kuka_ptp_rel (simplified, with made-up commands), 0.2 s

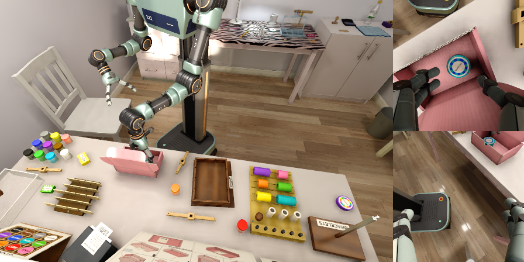R joints -12 12 111 52 -93 9, 351 -137 137, 0 64 -77, 100 -1 0, 126, tips 0 -85 139, 12 84 140, -12 84 141. L joints 18 -1 77 -1 -95 -90, 519 231 83, 1 0 -100, -1 100 0, 64, tips 0 41 146, 12 -40 147, -12 -40 147. Torso joints 805. Base. Camera 756 735 817, -52 -42 -74, -64 77 1

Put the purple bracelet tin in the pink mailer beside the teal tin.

L: PTP_REL {A1 0.01, A2 -0.03, A3 1.39, A4 -0.02, A5 -1.40, A6 -0.01}
